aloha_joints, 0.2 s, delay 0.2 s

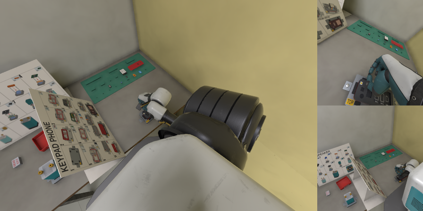R joints -23 17 125 10 -63 30, 335 -269 32, 5 21 -98, 97 -25 -1, 0, tips 17 35 106, 19 54 108, 7 44 66, -10 41 60, -21 40 54. Torso joints 448. Base. Head -50 60. Camera 32 -55 684, 32 -38 -87, -76 -64 0
[-0.406, 0.297, 2.184, 0.173, -1.094, 0.516, 0.00, 0.017, 0.035, 0.106, 0.019, 0.054, 0.108, 0.007, 0.044, 0.066, -0.010, 0.041, 0.060, -0.021, 0.040, 0.054, 0.448, 0.000, 0.000, 0.000, -0.871, 1.046]

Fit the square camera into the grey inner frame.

[-0.541, 0.252, 2.266, 0.123, -1.049, 0.508, 0.00, 0.018, 0.038, 0.105, 0.019, 0.051, 0.106, 0.007, 0.044, 0.066, -0.010, 0.041, 0.059, -0.021, 0.040, 0.054, 0.448, 0.000, 0.000, 0.000, -0.871, 1.045]
